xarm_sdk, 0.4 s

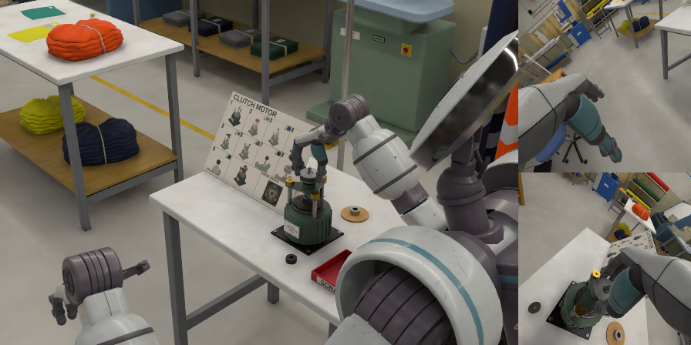R 789 -385 980, -1 0 -100, 100 0 -1, 50, tips 21 22 153, 34 92 155, 9 93 154. L 635 436 1001, 0 0 -100, -100 0 0, 119, tips 21 13 152, 30 -130 154, 6 -130 154. Base. Camera -319 856 1924, 63 -60 -49, -69 -73 0
right.set_servo_cartesian([789.1, -385.4, 980.0, -179.4, 0.2, 89.8])
right.set_gripper_position(357)
right.move_thumb(21.4, 22.2, 153.2)
right.move_index(33.8, 92.0, 154.9)
right.move_middle(8.7, 93.1, 154.4)
left.set_servo_cartesian([634.8, 435.9, 1001.0, 180.0, 0.0, -90.0])
left.set_gripper_position(850)
left.move_thumb(21.4, 13.5, 151.9)
left.move_index(29.9, -129.6, 153.6)
left.move_middle(5.8, -130.1, 154.5)
base.move(0.0, 0.0, 0.0)

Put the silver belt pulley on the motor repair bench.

right.set_servo_cartesian([788.8, -384.8, 1003.1, -179.4, 0.2, 89.8])
right.set_gripper_position(248)
right.move_thumb(22.4, 39.8, 150.1)
right.move_index(32.8, 81.0, 152.9)
right.move_middle(8.8, 83.1, 152.4)
base.move(0.0, 0.1, 0.0)
